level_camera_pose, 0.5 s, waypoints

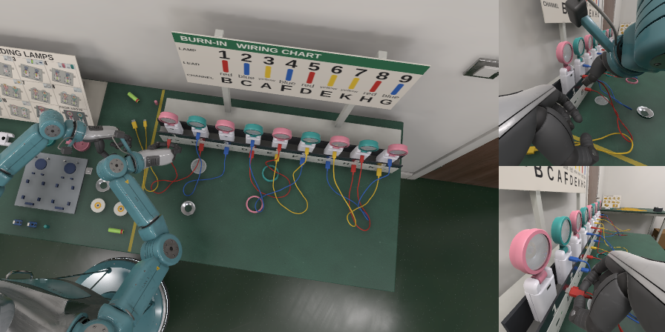R -248 1223 377, 14 77 62, 98 -2 -20, 0, tips 17 35 106, 19 56 109, 6 45 63. L -401 1227 344, 35 79 -51, -82 0 -57, 12, tips 17 -28 106, 17 -66 108, 6 -44 74. Base. Camera 1357, 1 97 24, 100 -1 0
R438806344514577562598498480000t500500500i500500500m500500500 L400807336535579449418500443012t500500500i500500500m500500500 B500500500

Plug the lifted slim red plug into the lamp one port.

R438806346514578561598498480000t504520488i504481486 L400807336535579449418500443011
